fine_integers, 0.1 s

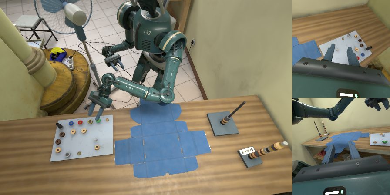R 303 -18 162, 11 99 1, 99 -11 1, 42. L 632 233 233, 73 23 -64, 30 -95 0, 39. Base. Camera 666 675 967, -36 -40 -84, -76 65 1
30303,-1777,16234,-12805,-11528,-13006,4190,63226,23288,23334,-27049,-4187,-12679,3929,0,0,0

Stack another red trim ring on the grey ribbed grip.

30310,-1765,16234,-12807,-11529,-13002,4190,63413,22824,22834,-27048,-4188,-12679,3981,-5,6,1
